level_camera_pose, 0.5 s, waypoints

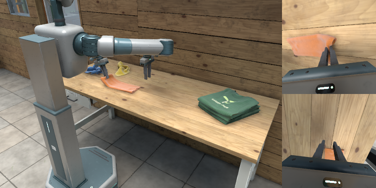R 31 721 1639, 0 100 0, -59 0 -81, 36. L -326 788 1807, 27 95 -16, -81 31 49, 9. Base. Camera 1648, -1 47 88, 100 3 0
R508680660500600500441500419036 L418697702527595484419531549009 B500500500

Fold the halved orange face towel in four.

L396696699529595487412532535005
